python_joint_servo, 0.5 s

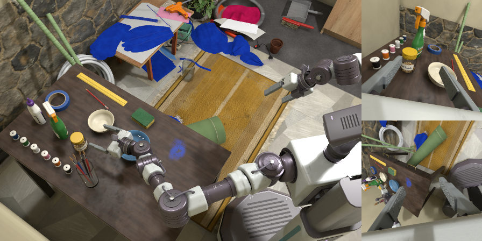R joints 133 15 -72 121 -71 24 50, 352 85 310, 24 43 -87, -21 -85 -48, 82. L joints 88 106 -109 98 4 -41 -81, 414 799 119, 61 75 -25, 77 -63 -2, 92. Torso joints 526. Camera -328 649 1397, 50 -14 -85, -21 -98 4
right.servo_j([2.313, 0.257, -1.260, 2.104, -1.237, 0.419, 0.876])
right.gripper.move(0.082)
left.servo_j([1.541, 1.848, -1.906, 1.706, 0.066, -0.722, -1.418])
left.gripper.move(0.092)
torso.move(0.526)

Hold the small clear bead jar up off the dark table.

right.servo_j([2.313, 0.257, -1.260, 2.105, -1.237, 0.419, 0.877])
left.servo_j([1.516, 1.792, -1.978, 1.619, 0.088, -0.804, -1.305])
